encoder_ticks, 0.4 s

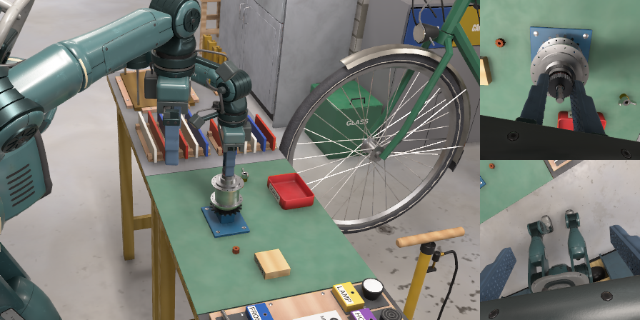R joints 151 22 -120 84 -36 97 -130, 402 -109 416, 0 0 -100, 0 -100 0, 110. L joints 102 41 -99 86 -81 89 -130, 521 218 158, 0 0 -100, -9 100 0, 26. Torso joints 403. Base. Camera 430 -971 904, 8 85 -52, 100 -6 7
3761,2296,686,2999,1635,3155,571,110,3206,2510,923,3028,1127,3065,571,26,403,0,0,2048

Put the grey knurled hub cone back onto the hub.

3761,2296,686,2999,1636,3155,571,110,3188,2512,950,3027,1114,3077,190,36,403,0,0,2048
